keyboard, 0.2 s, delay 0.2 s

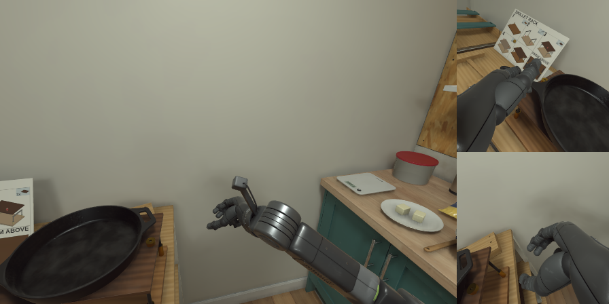R -35 394 476, -77 59 22, 29 3 96, 39, tips 14 20 124, 23 74 125, 7 74 125, -10 40 66, -21 39 60. L -441 379 251, 24 60 76, 95 1 -31, 0, tips 65 -96 80, 23 -81 105, 5 -84 111, -13 -79 106, -32 -68 91. Base. Head -28 22. Camera 1159, 0 39 92, 100 0 0

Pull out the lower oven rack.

R> x1 B -40 34 -2.2
